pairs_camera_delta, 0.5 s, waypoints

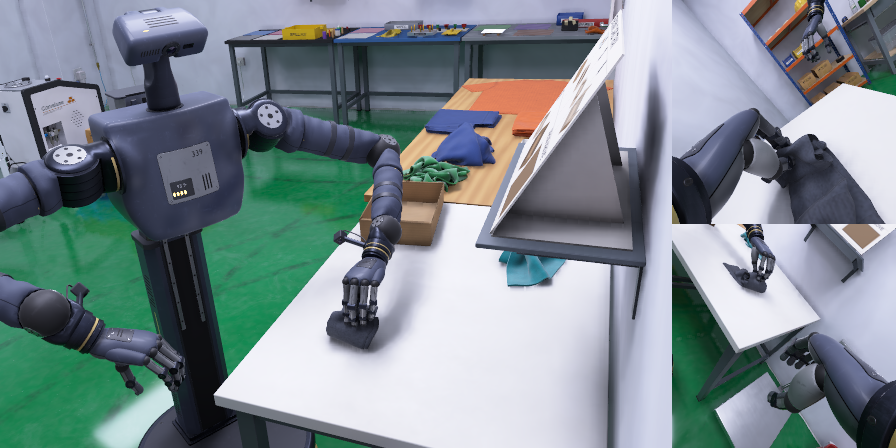R -311 274 1048, 25 87 43, 96 -28 1, 52, tips 15 13 125, 21 80 125, 4 80 125, -13 81 122, -27 83 109. L 32 198 1263, -13 99 -5, 39 10 92, 5, tips 14 -31 125, 21 -51 126, 4 -52 126, -13 -47 122, -27 -49 109. Base. Camera 1575, -8 -90 -42

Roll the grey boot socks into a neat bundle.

R: position x=+0 y=+0 z=+0 grip=-1 thumb thumb_x=+0 thumb_y=+0 thumb_z=+0 index index_x=+0 index_y=+0 index_z=+0 middle middle_x=+0 middle_y=+0 middle_z=+0 ring ring_x=+0 ring_y=+0 ring_z=+0 little little_x=+0 little_y=+0 little_z=+0 | L: position x=+6 y=-2 z=+24 rotation rx=-13.1 ry=-6.8 rz=+2.1 grip=-5 thumb thumb_x=+2 thumb_y=-16 thumb_z=-4 index index_x=-1 index_y=+9 index_z=-3 middle middle_x=+0 middle_y=+5 middle_z=-2 ring ring_x=+0 ring_y=+0 ring_z=+0 little little_x=+0 little_y=+0 little_z=+0 | base forward=+0 left=+0 turn_left=+0.0
